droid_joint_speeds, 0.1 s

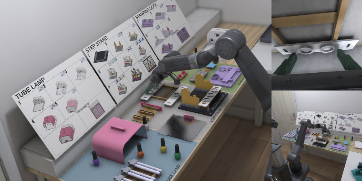R joints 10 50 58 3 34 -5, 798 -190 40, 61 -8 -79, 12 99 0, 98. Torso joints 283. Base. Camera -8 1401 1063, 43 -75 -50, -89 -43 -12

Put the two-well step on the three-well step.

[0.00, 0.01, 0.03, 0.00, -0.03, 0.00, 0.10, 0.000, 0.000, 0.000, 0.00]
